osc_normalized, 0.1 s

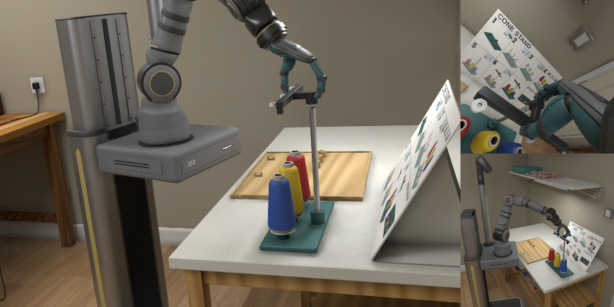R 519 -76 1053, 1 -3 -100, 99 10 1, 55, tips 12 6 104, 19 73 105, 3 75 105. Base. Camera 1057 -1073 1246, -57 78 -26, 82 57 -9

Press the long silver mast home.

[-0.006, 0.002, 0.000, -0.006, 0.005, 0.014, 0.00, 0.000, 0.000, 0.000, 0.000, 0.000, 0.000, 0.000, 0.000, 0.000, 0.000, 0.000, 0.000]
